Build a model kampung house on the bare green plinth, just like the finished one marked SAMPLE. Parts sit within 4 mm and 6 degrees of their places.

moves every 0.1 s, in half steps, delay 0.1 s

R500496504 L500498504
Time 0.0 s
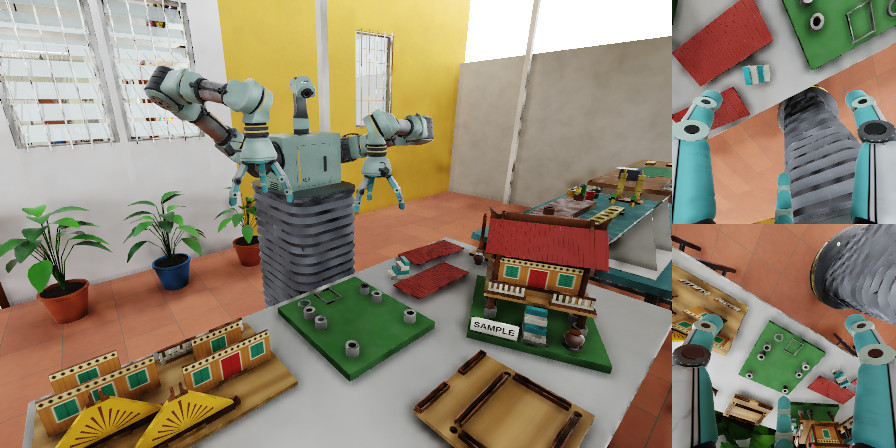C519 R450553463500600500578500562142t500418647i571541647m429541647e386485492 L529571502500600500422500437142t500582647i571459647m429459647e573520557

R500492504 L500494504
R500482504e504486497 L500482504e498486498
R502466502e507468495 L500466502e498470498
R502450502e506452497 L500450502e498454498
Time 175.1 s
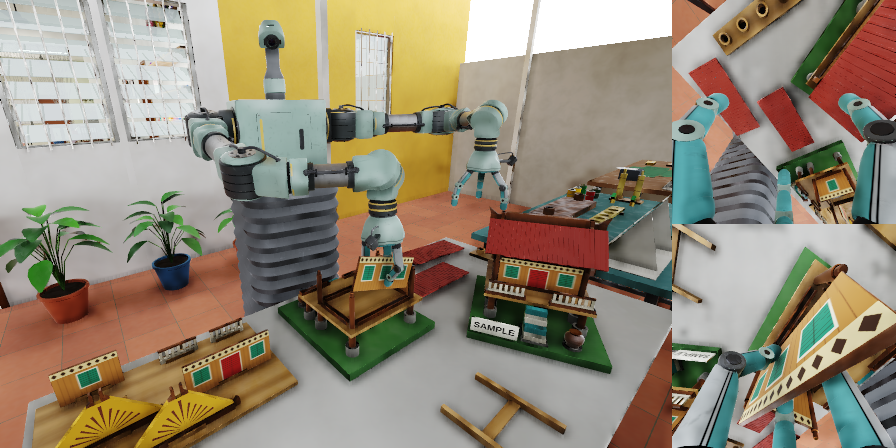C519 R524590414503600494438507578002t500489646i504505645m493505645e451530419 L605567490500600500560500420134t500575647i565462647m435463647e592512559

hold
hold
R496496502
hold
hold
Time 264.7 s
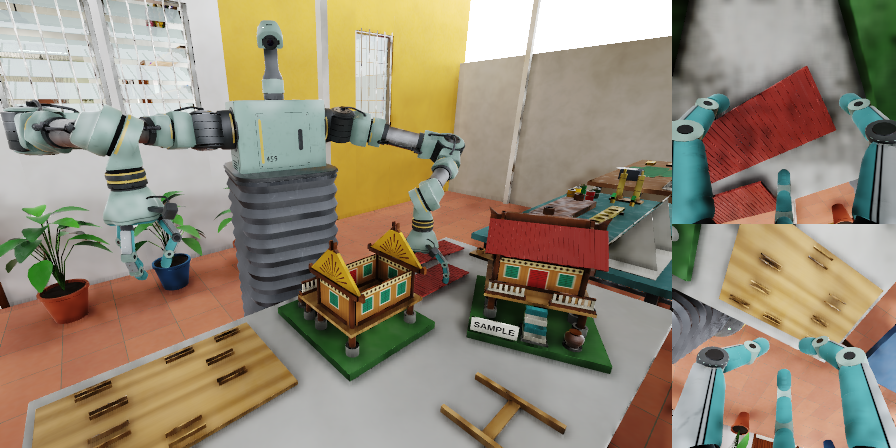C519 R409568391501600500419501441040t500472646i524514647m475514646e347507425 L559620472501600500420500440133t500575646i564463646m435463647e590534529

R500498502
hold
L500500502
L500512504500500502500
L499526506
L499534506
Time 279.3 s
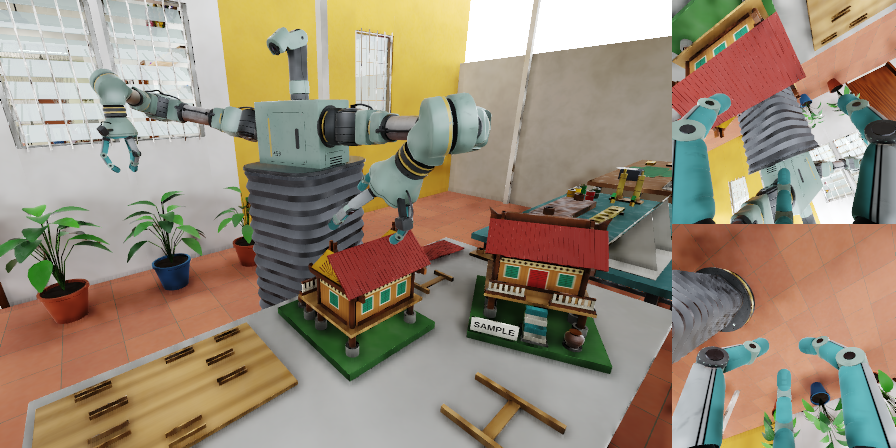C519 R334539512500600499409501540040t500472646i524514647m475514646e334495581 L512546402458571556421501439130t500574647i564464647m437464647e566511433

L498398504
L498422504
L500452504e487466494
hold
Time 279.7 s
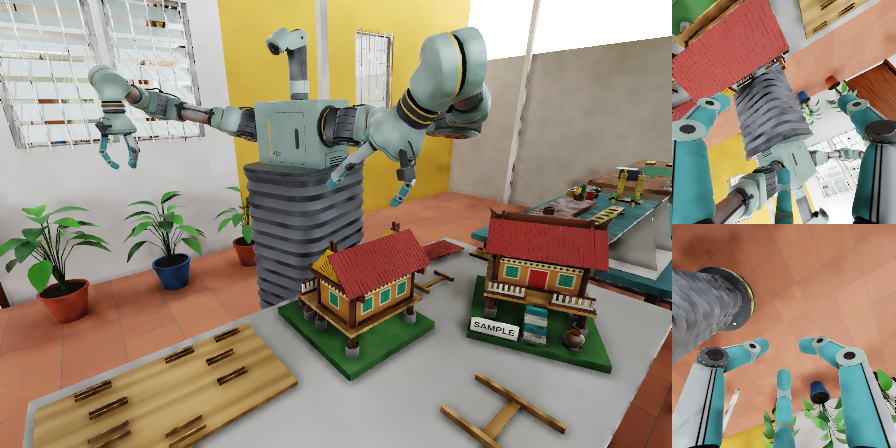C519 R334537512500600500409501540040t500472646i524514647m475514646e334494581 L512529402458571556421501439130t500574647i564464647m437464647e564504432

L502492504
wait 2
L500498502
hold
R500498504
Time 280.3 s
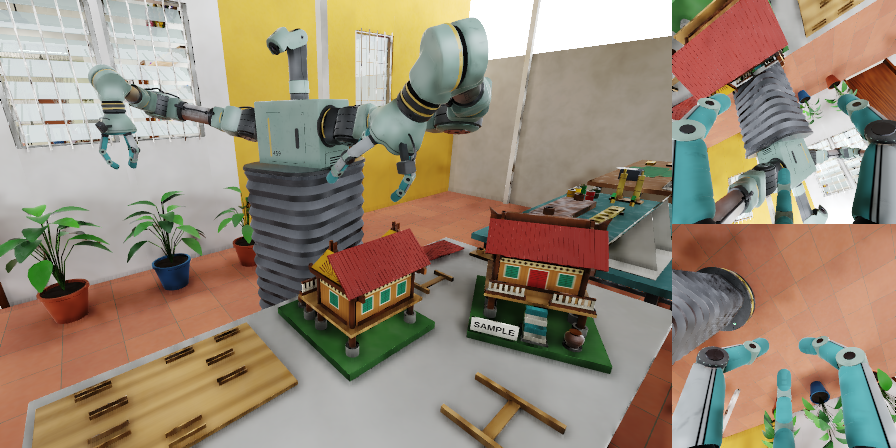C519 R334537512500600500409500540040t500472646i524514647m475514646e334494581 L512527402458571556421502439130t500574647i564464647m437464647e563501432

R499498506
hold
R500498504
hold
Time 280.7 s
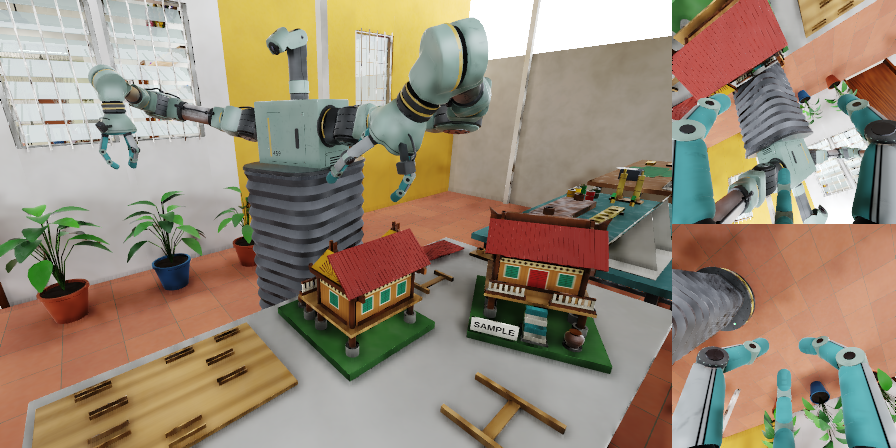C519 R333537512500600500409501540040t500472646i524514647m475514646e334494581 L512527402458571556421502439130t500574647i564464647m437464647e563501432

hold
B500500501
B500499505
B501497511
B501495517
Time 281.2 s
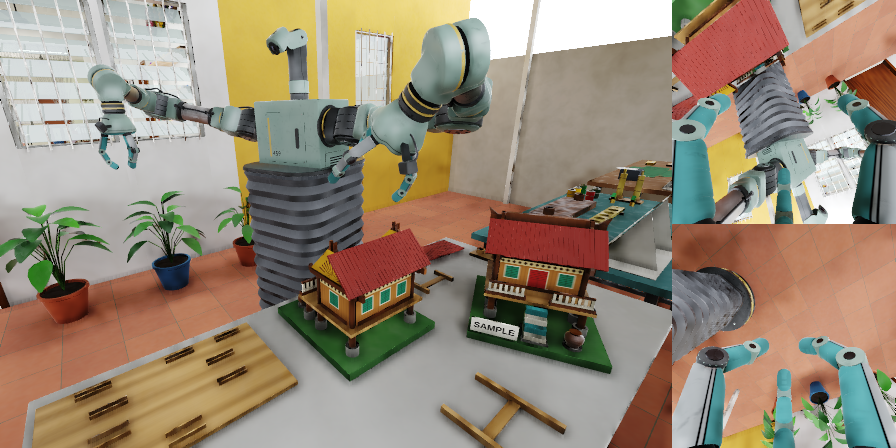C519 R334537511500600500408500540040t500472646i524514647m475514646e334494581 L513527403458571556421502439130t500574647i564464647m437464647e564501433

B501493523
B502491529
B503489535
B503488541
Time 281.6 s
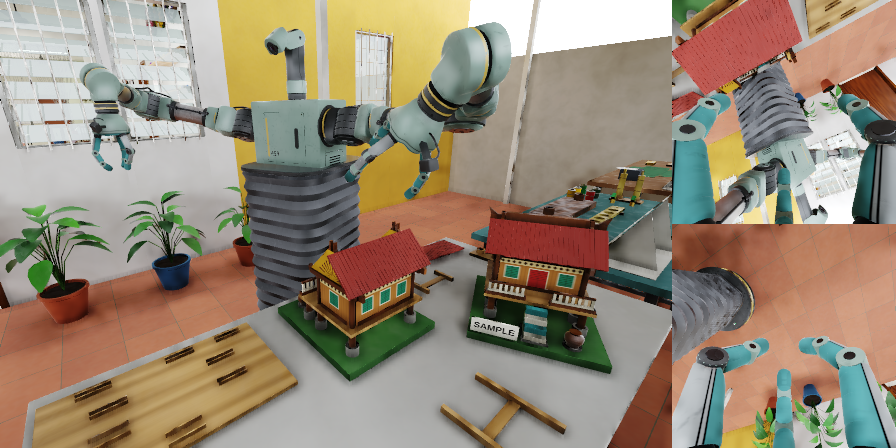C519 R334537502500600500406500533040t500472646i524514647m475514646e329494573 L520527407454571553426502433130t500574647i564464647m437464647e568501440

B503487546
B503485551
B504484556
B505483561
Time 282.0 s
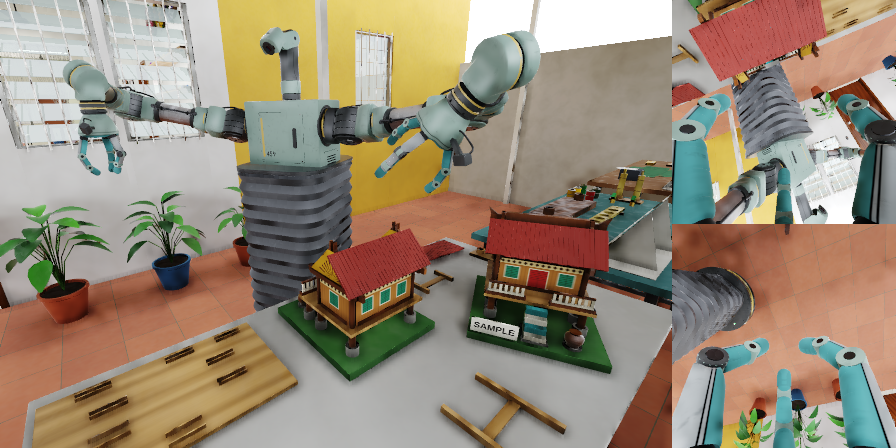C519 R335537485500600500402500520040t500472646i524514647m475514646e322494556 L533527417447571546436502423130t500574647i564464647m437464647e576501455

B505481565
B505480569
B505479573
B506478576
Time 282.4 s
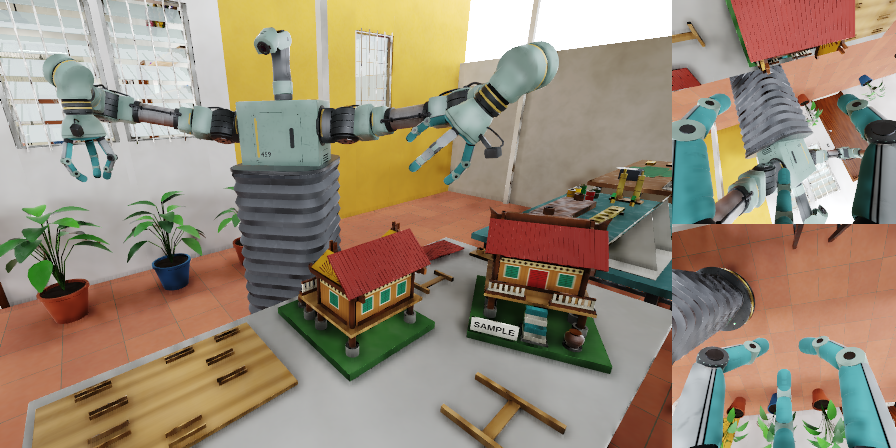C519 R342537462501600500400501500040t500472646i524514647m475514646e315494530 L549527433439571535452502412130t500574647i564464647m437464647e584501478

B506477579
B507477582
B507476585
B507475586
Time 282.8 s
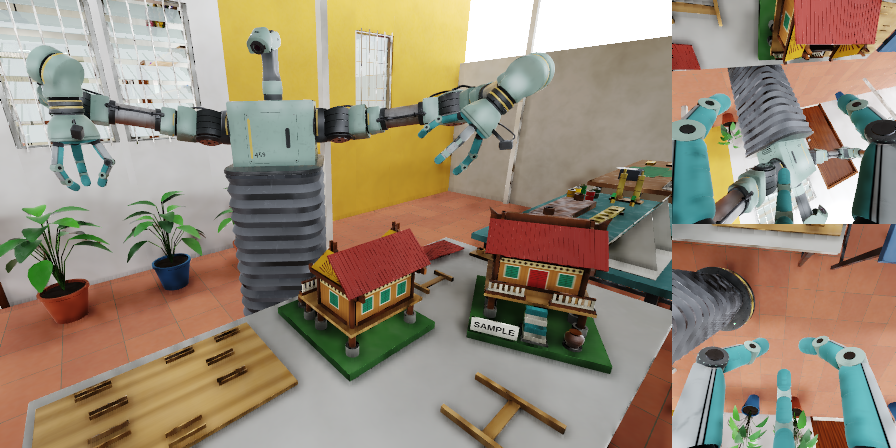C519 R355537437501600500403501477040t500472646i524514647m475514646e314494497 L564527457433571520473501404130t500574647i564464647m437464647e587501508

B507475588
B507475589
B507474589
B507474589
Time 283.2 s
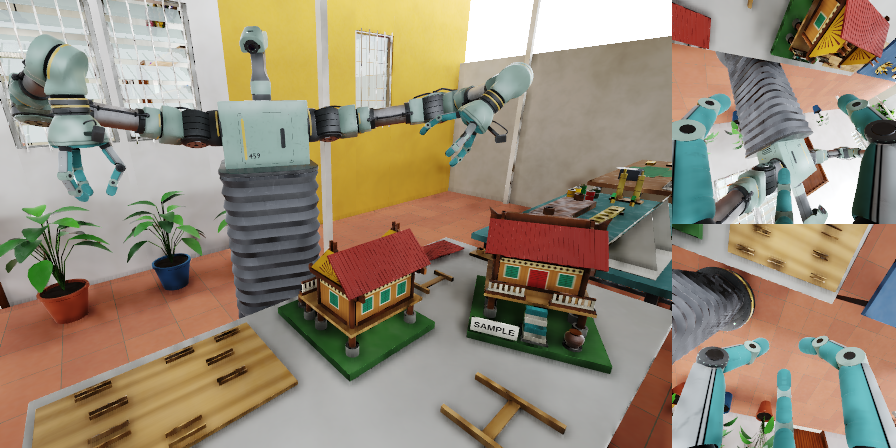C519 R376537414500600500412501453040t500472646i524514647m475514646e321494462 L573527486430571502499502400130t500574647i564464647m437464647e582501541

B507475589
B507475589
B507475588
B507475586
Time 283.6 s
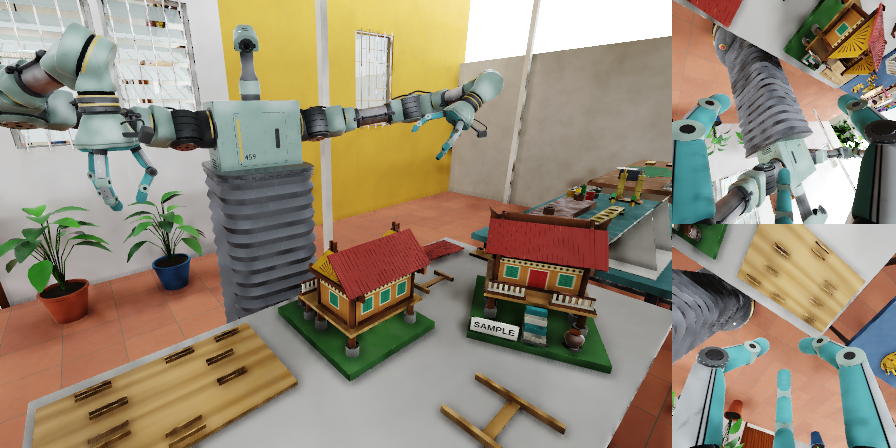C519 R403537397500600500427501432040t500472646i524514647m475514646e337494429 L574527517432571484524502403130t500574647i564464647m437464647e569501573

B507476584
B506476582
B506477580
B506478577
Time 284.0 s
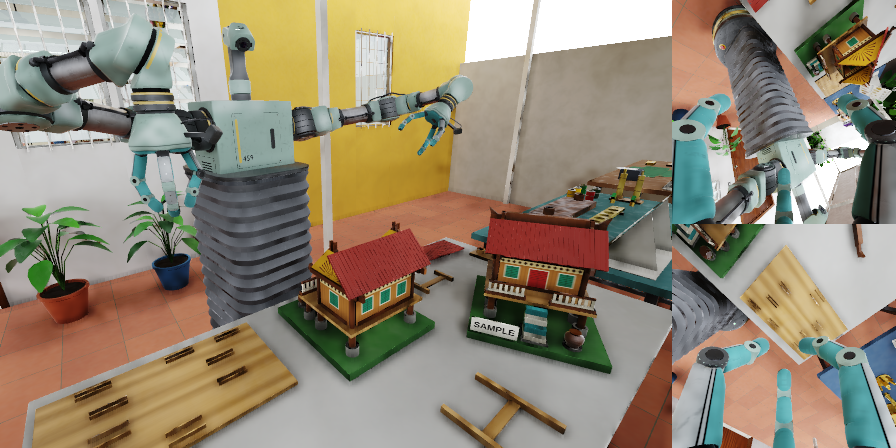C519 R431538387500600500445501416040t500472646i524514647m475514646e360494402 L569527545437571468547502412130t500574647i564464647m437464647e550501599

B506479573
B505480569
B505481565
B505483561
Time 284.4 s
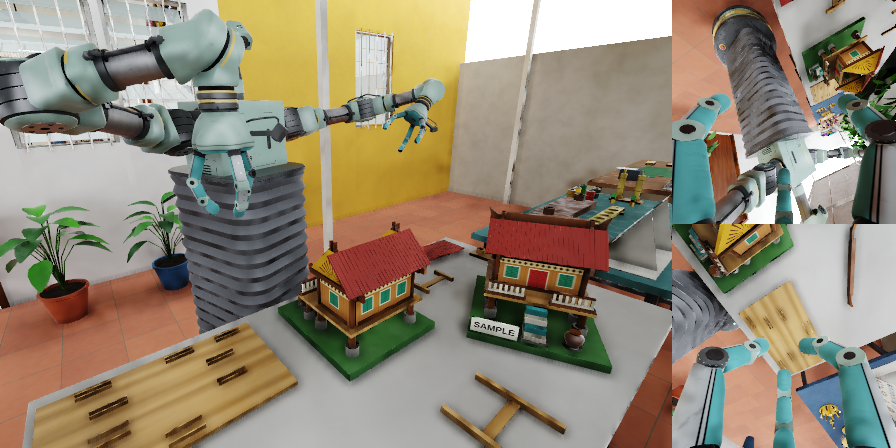C519 R457537385500600501464501407040t500472646i524514647m475514646e385494384 L558527568446571456564502424130t500574647i564464647m437464647e528501617

B504484556
B503485551
B503487546
B503488541
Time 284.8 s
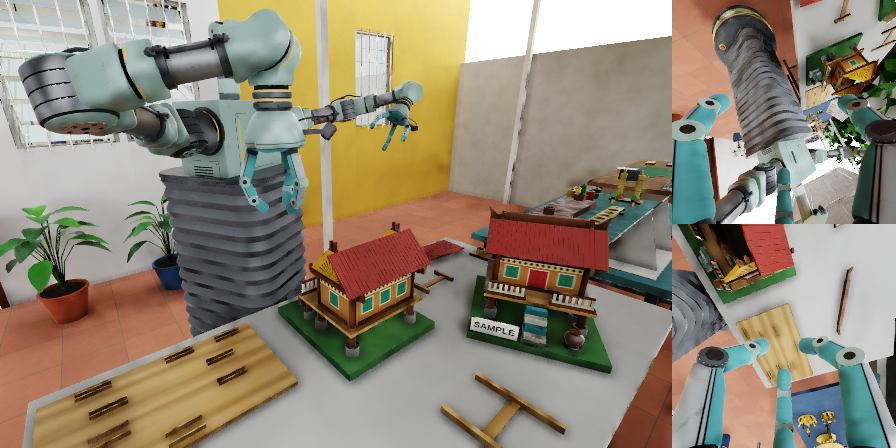C519 R476537387500600500479500402040t500472646i524514647m475514646e406494374 L547527584453571447576502435130t500574647i564464647m437464647e509501627

B502490535
B502491529
B502493523
B501495518
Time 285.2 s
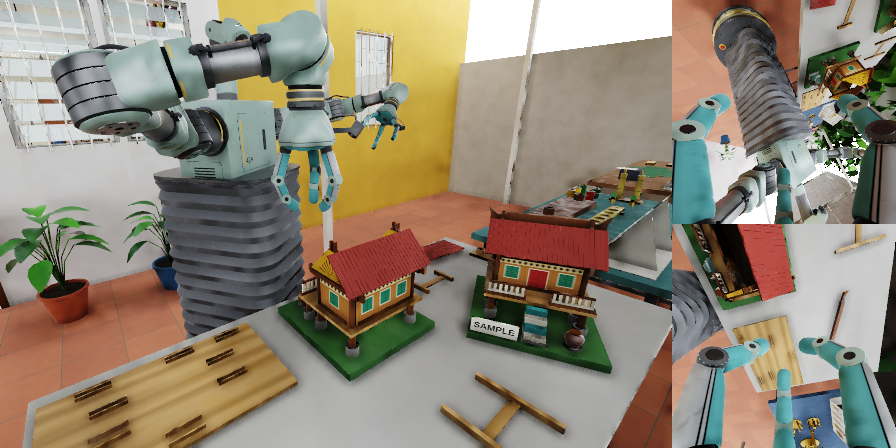C519 R488537389500600500489500401040t500472646i524514647m475514646e421494369 L539527592459571443582501442130t500574647i564464647m437464647e496501632

B500497512
hold
hold
hold
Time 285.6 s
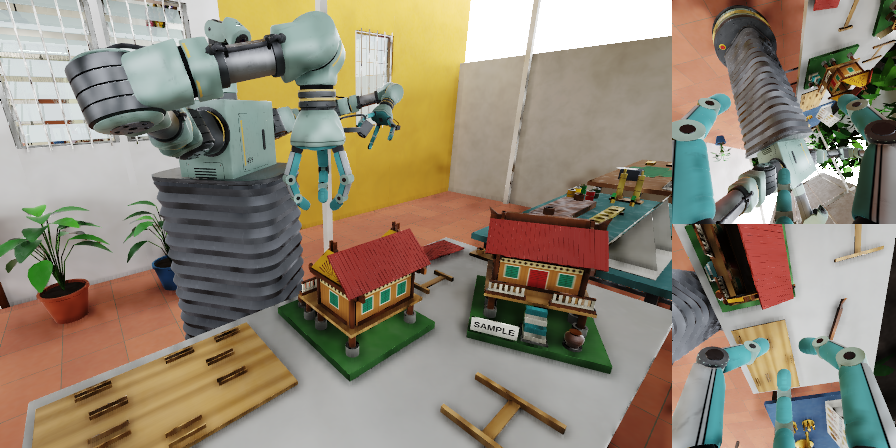C519 R491537390500600500492501400040t500472646i524514647m475514646e426494368 L537527595460571442583502445130t500574647i564464647m437464647e491501634

hold
hold
R498504500 L496504500
R496516500e504518500 L496516500e504518497
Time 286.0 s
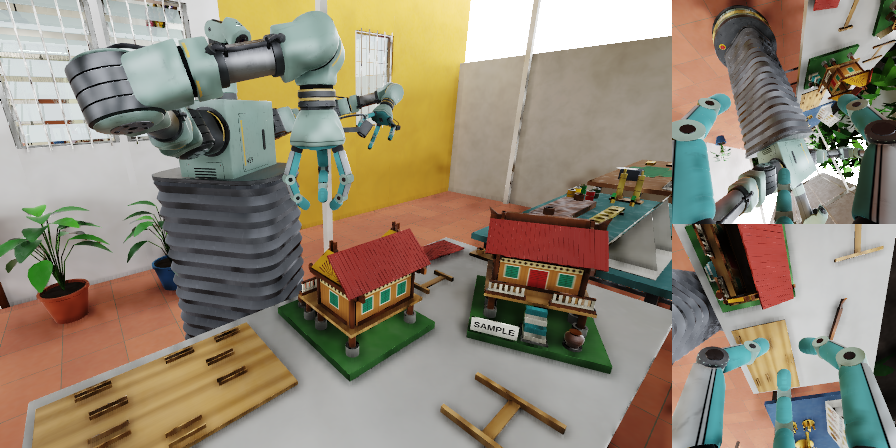C519 R491537390500600500492501400040t500472646i524514647m475514646e426494368 L537527595460571442583502445130t500574647i564464647m437464647e491501634

R496534500e504536500 L496532500e504534497
R496550500e504550500 L496548500e504550497
R498556500e504554500 L498556498e504554497
R498556500e504554500 L498556498e504554497
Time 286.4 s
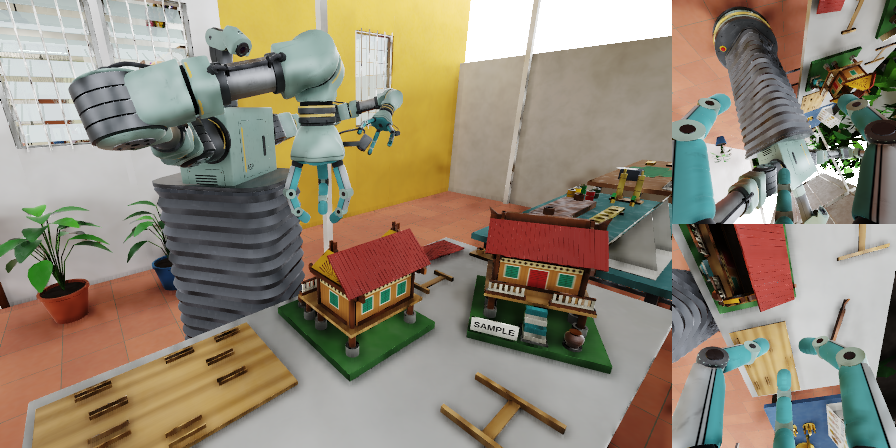C519 R491545390500600500492500400040t500472646i524514647m475514646e425499368 L537535595460571442583502445130t500574647i564464647m437464647e491507634

R496550500e504552500 L496550498e504552497
R496544500e506550501 L496544500e504548497
R496542500e506546501 L496540500e504544497
R498542500e506544501 L496540500e504542497
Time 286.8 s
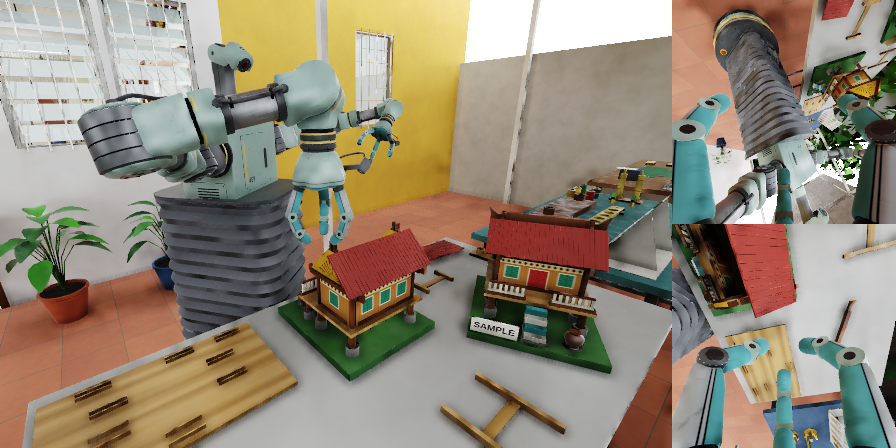C519 R491554390500600500492500400040t500472646i524514647m475514646e425509368 L537545595460571442583502445130t500574647i564464647m437464647e491517634

R498540500e506540503 L498540500e504542497
R498540500e506542503 L498540500e505544495
R498542500e504546502 L498542500e507546495
R498538500e506546503 L496538498e507544495
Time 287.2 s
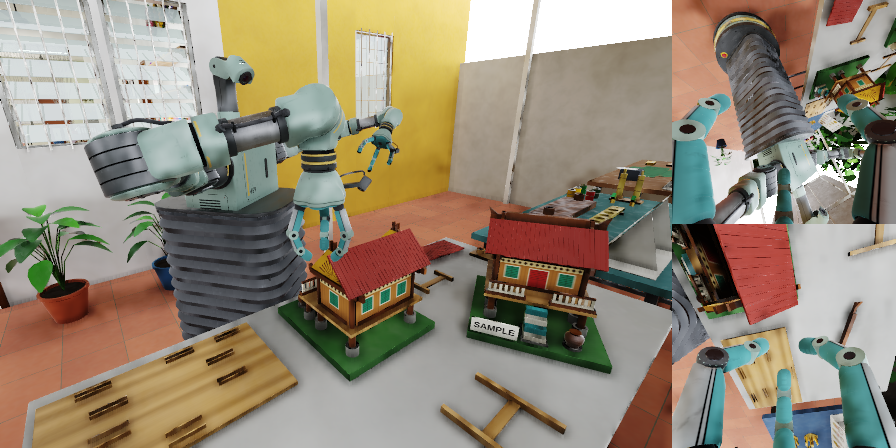C519 R491563390500600500492500400040t500472646i524514647m475514646e425517368 L537553595460571442583502445130t500574647i564464647m437464647e491525634

R498526500e506534503 L496524498e505532495
hold
hold
hold
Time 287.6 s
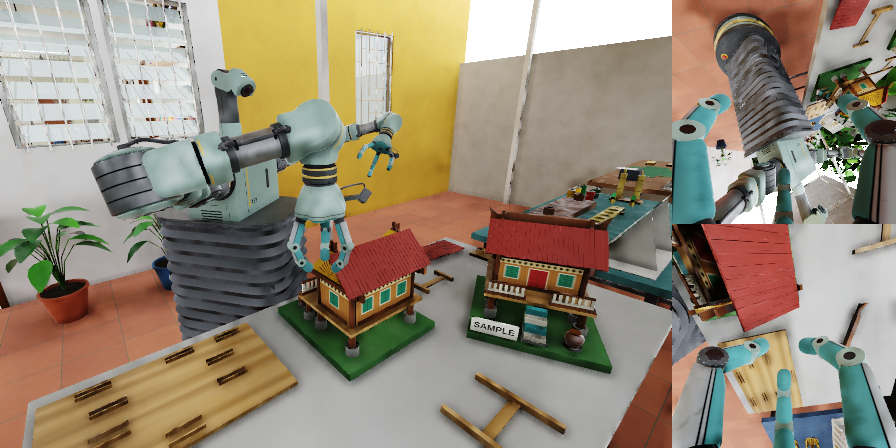C519 R491567390500600501492501400040t500472646i524514647m475514646e426524368 L537557594460571442583502445130t500574647i564464647m437464647e491531633

hold
L498500500
hold
L498500500
L502504496502504496500
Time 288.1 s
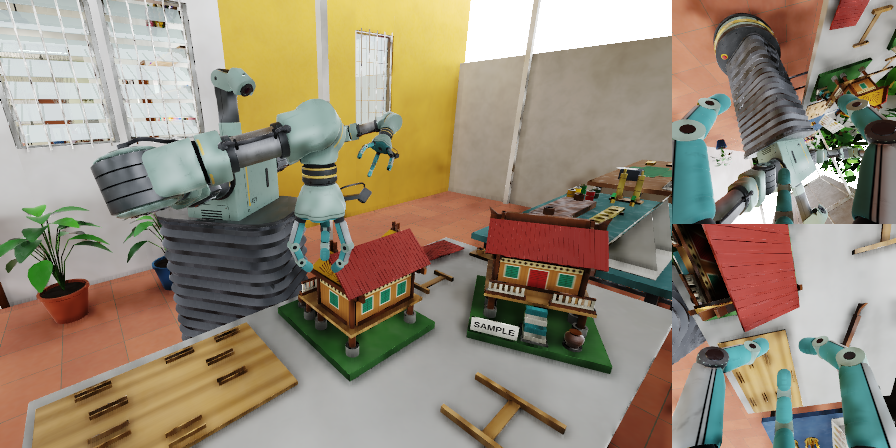C519 R491567390500600501492501400040t500472646i524514647m475514646e426524368 L537557594460571442583502445130t500574647i564464647m437464647e491531633

L512514487503514490500
L523526473506526483500
L537540458509540475500
L549552445512552467500e559486447
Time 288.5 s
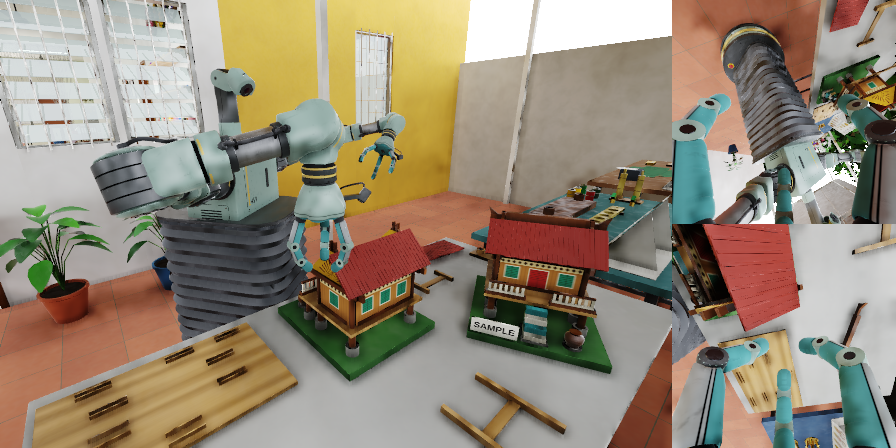C519 R491567390500600500492500400040t500472646i524514647m475514646e426524368 L540561592460575448577497436130t500574647i564464647m437464647e494531631

L560564433513566461500e564482433
L568570419511576455500e572482422
L572576406510586453500e575486410
R496498500 L573582394507594455500e570492402
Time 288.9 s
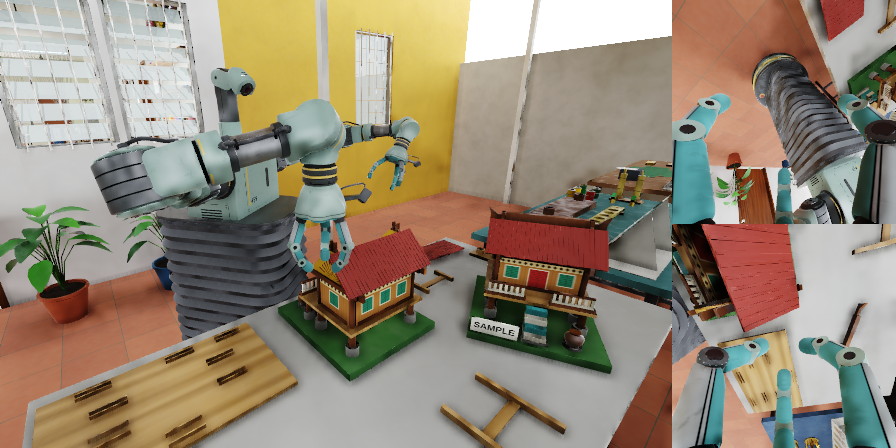C519 R491567390500600500492500400040t500472646i524514647m475514646e426523368 L552573580463588472541488410130t500574647i564464647m437464647e505528620

L571584382505598456500e569498393
L566584371503600458500e564500389
L557580364501600462500e556502386
L544574364498596466500e547506391
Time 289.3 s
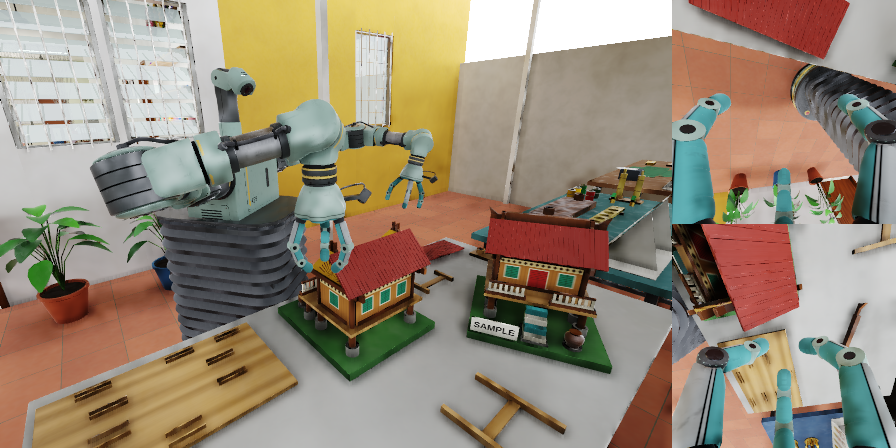C519 R491567390500600501492501400040t500472646i524514647m475514646e425524368 L565590558477597494476489404130t500574647i564464647m437464647e518527602

L532568369498588470500e538514400
L520560380495578475500e529514411
L510550396494566479500e521510424
L505538420496550483500e515510439
